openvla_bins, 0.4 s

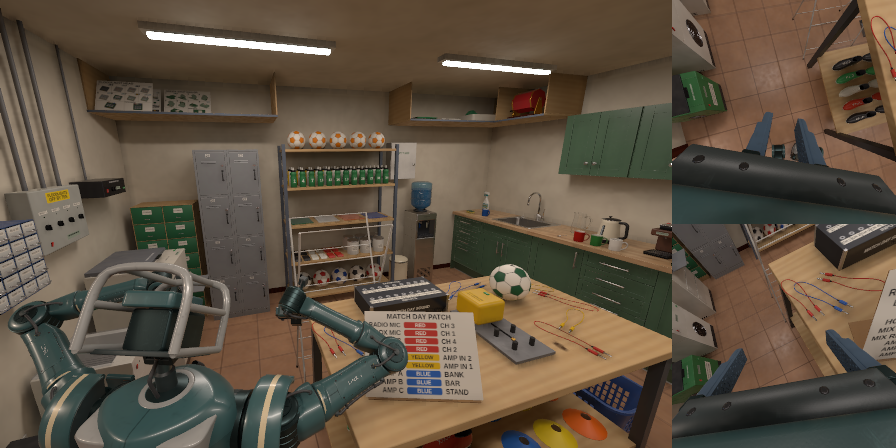R -121 316 953, -1 51 86, 100 -1 2, 110. L -521 340 987, 9 78 62, 99 2 -17, 32. Base. Camera 862, -1 -97 -23

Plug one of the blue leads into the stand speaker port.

128 128 128 128 128 128 255 128 128 128 128 128 128 74 169 160 91
